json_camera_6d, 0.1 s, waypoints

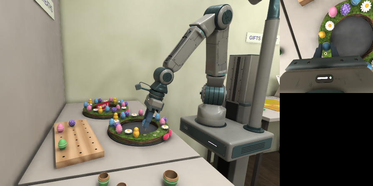R 25 135 713, -34 93 13, -17 -20 97, 27. Base. Camera 358, 3 -98 -19
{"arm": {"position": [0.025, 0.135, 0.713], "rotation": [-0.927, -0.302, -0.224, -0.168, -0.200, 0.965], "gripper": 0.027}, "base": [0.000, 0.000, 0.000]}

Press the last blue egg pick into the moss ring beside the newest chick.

{"arm": {"position": [0.025, 0.140, 0.716], "rotation": [-0.927, -0.302, -0.223, -0.168, -0.199, 0.966], "gripper": 0.015}, "base": [0.000, 0.000, -0.001]}
